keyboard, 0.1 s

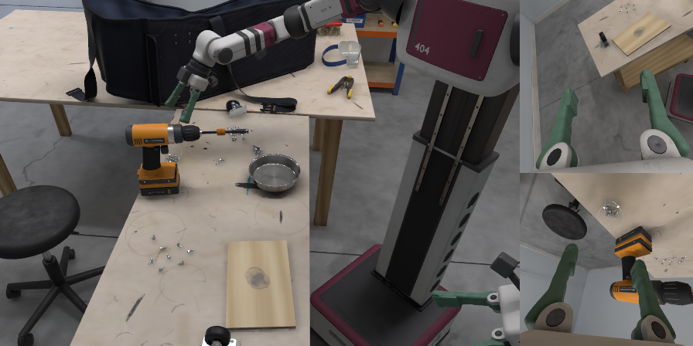R -231 656 1077, -48 82 -31, 55 0 -84, 86. L 279 585 349, -78 59 21, 32 9 94, 100. Camera 825, 1 64 77, 100 -1 0

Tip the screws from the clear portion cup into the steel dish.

R> f9 L> f8
